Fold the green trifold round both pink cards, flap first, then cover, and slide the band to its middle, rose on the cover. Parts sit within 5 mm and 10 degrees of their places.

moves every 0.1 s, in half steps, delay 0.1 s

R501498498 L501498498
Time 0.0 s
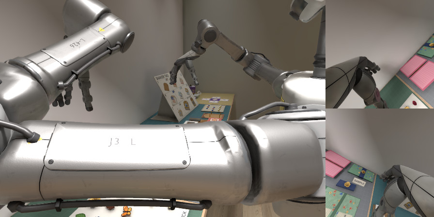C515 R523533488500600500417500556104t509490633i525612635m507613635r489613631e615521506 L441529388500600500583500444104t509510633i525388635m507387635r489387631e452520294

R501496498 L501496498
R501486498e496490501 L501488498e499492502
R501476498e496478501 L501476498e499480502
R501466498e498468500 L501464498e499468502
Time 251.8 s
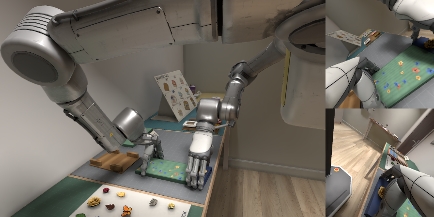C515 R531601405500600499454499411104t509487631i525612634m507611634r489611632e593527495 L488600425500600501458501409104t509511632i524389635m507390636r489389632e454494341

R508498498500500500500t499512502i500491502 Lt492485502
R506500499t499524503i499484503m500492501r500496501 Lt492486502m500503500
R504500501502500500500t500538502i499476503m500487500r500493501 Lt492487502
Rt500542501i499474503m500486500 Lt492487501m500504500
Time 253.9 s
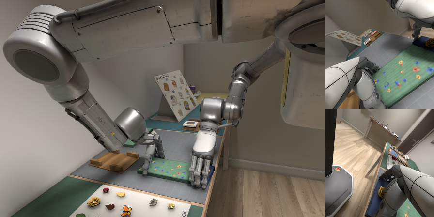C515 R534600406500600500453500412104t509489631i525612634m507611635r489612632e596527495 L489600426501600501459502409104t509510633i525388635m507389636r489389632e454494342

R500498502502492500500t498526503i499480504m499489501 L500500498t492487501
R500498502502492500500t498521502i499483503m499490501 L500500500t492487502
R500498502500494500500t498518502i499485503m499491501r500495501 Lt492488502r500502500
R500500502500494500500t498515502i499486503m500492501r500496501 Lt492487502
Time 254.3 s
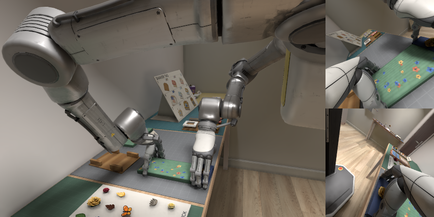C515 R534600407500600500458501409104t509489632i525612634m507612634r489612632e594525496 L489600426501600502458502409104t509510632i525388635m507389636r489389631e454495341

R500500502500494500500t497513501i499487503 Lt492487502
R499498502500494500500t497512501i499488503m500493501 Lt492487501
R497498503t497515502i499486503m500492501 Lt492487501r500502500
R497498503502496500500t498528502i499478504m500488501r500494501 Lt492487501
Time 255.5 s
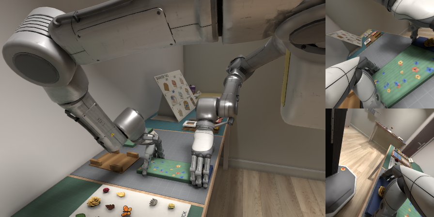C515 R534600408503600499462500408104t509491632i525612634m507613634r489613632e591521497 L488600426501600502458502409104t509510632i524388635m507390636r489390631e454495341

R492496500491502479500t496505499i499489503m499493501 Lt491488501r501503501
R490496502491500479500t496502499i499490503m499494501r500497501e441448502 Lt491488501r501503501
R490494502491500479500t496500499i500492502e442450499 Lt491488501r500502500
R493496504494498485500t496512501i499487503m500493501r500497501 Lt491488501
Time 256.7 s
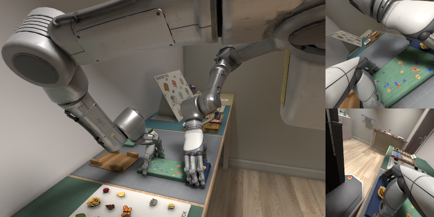C515 R532599408523597491462500408104t509488631i525613634m507612634r489613631e576509497 L488600426501600502458502409104t509510632i525388635m507389636r489390632e454495341

R502500500504498509500t498541501 Lt491488501r501501500
R502502500508500517500t498541501 Lt491488501
R500502500509500521500t498540501r500491502 Lt491488501
R494502501510500524500t498540501i498471504 Lt491488501r500502501
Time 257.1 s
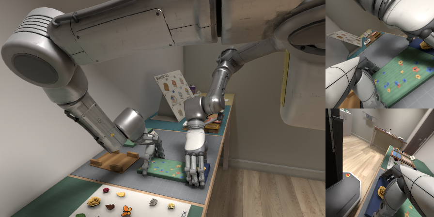C515 R531599409515599494462500407104t509489632i525613634m507613634r489613632e579511497 L488600426501600502458502409104t509510632i525388635m507389636r490389632e454495341

R485502506509498521500t498532502i498476504m499486501r501492502 Lt491488501
R476502510506498515500t497522502i498481504m499489501r501493501 Lt491488501
R468502512502500510500t497514501i499486503m500491501r501494501 Lt491488501r500501500
R464500513t497511501i499488503m500492501 Lt491488501
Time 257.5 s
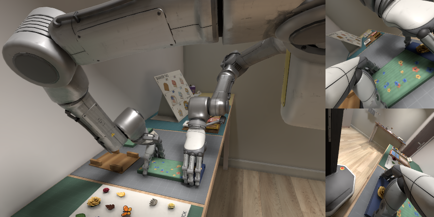C515 R527600411502600499463500407104t509488632i525614634m507614634r489614631e584516497 L489600426501600502458502409104t509510632i525388635m507389636r489389632e454495341

R464498513t497508500i499488503r500494501 Lt491488501
R464498513t497506500i499489503m499493501r500495501 Lt491488501
R464498513t497504499r500496501 Lt491489501r500502500
R466498514t497515501i499485503m499491500r500495501 Lt491489501
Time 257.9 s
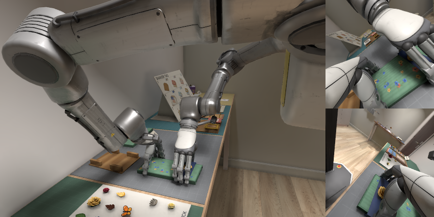C515 R520600413501600499463500407104t508487631i525614634m507613635r489613631e579513496 L489600426501600502458502409104t509510632i525388635m507389636r489389632e454495341

R466498514t498531503i499478504m500488501r500494501 Lt491488501i501506502
R464496515t498541502i498472504m500485501r500493502 Lt491488501r500503501
R464496515t498542502r501492502 Lt491488501
R466498514502500500500t498539502i498475503r501493501 Lt491489501
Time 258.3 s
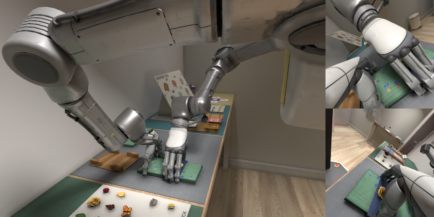C515 R511600417501600499463499407104t509487631i525612634m507612635r489612632e574509495 L489600426501600502458502409104t509510632i525388635m507389636r489390632e454495341

R474498510t498535502i499477503m499487500 Lt491489501r500502500
R481496507t498532503i499478504m499488501r500494501e473482492 Lt491489501
R485498506t497528503i499480504m499488501 Lt491488501
R488496503t497528503m499488501 Lt491488501
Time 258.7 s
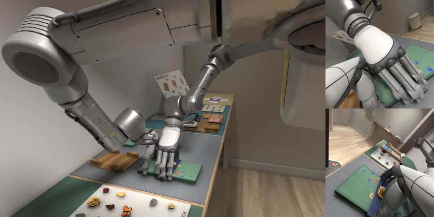C515 R505600419501600499463500407104t509488631i525612634m507612635r489613631e568506494 L489600426501600502458502409104t509510632i525388635m507389636r489390632e454495341

R494496501t498538502i498474504m499485501r500492502 Lt491488501r500503501
Rt498541501i498473503 Lt491489501
Rt498541501 Lt491489501
R501498498t498540501i498472504r501491502 Lt491488501i500506502r500502500
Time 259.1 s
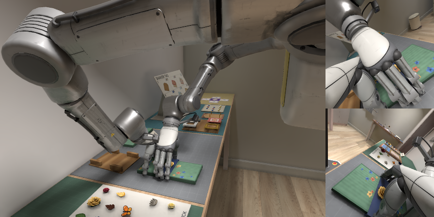C515 R504600420501600499463500407104t509488632i525613634m507613635r489613632e567505493 L489600426501600502458502409104t509510632i525388635m507389636r489390632e454495341

Rt498540501m500483501r501490502 Lt491488501
R503500497t498540500m500483500 Lt491488501
R505500497t497528503i499480504m500488501r501493501 Lt493491501i500505501m500503500
Rt499509502i500493502m500496501r500498501 Lt498497500i500501500m500501500r500501500
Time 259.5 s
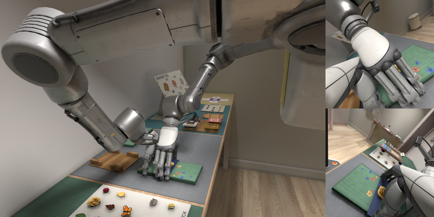C515 R504600420501600500463500407104t509489632i525614634m507614635r489614632e567505493 L489600426501600502458502409104t509510632i525388635m508389636r489390632e454495341

R505500497t500500499i500499500m499500500r499500500 Lt500501500i500499500m500499500r500499500
Rt500501500i500500499m500500499r500501500
R503500497498500500500t500501500i500500499m500500499r500501499 Li500498499m500499500r500498500
Rt500500501i500501500m500501500r501501499 Lt500500501i500498499m500498499
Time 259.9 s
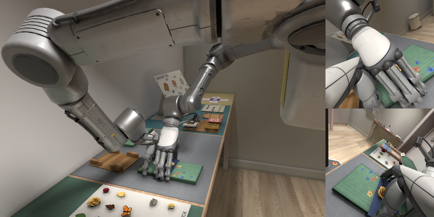C515 R504600419501600500463500407104t508486631i525615632m506615634r488615631e567505493 L489600426501600502458502409104t508512632i525387635m508388635r489389631e454495341

Rt500499500i500503498m500503498r500503498 Lt500502500i501493497m500497499r500497499
Rt499495498i500508496m500507496r500506496 Lt499506497i500489495m500493497r500493497
Rt499490494i500511493m500509494r500508495 L502500500t499510494i500487491m499491494r500491495
Rt499493495i500508495m500506496r500505496 Lt499508495i500492493m499492495r499492495
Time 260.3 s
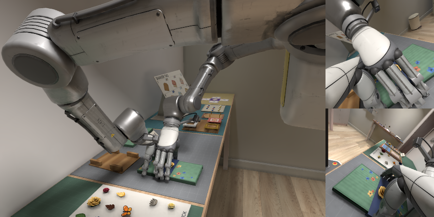C515 R504600419501600499463500407104t508482630i525621629m506620631r488620628e567505494 L489600426501600502458502409104t508516630i525382633m508383633r489383629e454495341

Rt500499498i500503498m500502499r500502499 Lt500502498i500497496m499496498
Rt500503501i500499501m500499502 Li499500500
Ri500498502 Li500501502
Ri500497502m500499501
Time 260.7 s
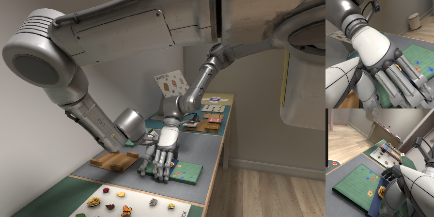C515 R504600419501600499463500407104t508479627i525626626m506624629r489624626e567505494 L489600426501600502458502409104t508521627i525376627m507377630r488377625e454495341

R501496498m500499500 L501496498
R501486498i500498502 L501486498i500501500
R502474500i500499501 L501472498
R502456500 L502454500
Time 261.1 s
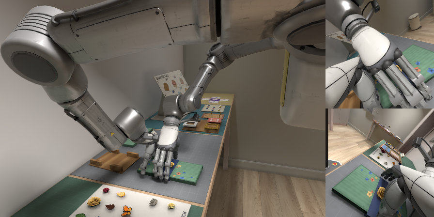C515 R504599419501600499463500407104t508480628i525623629m506623630r489623626e567504494 L489599426501600502458502409104t508520627i525378629m506377630r488377625e454494341

R503442497 L501440496
R510440491503500505500 L499438480
R522448487505500511500 L494444456
R534470478509500521500 L487454429
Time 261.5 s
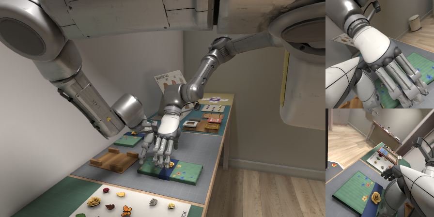C515 R506588419499600500463500407104t508480628i525623629m506623630r489623626e569498496 L488587423501600502458502409104t508520627i525378629m506377630r488377625e452483340

R543490472513500528500 L483460411
R548500468514500532500 L483466410
R550502468512498534500 L483470418
R550504470512500534500 L488478439
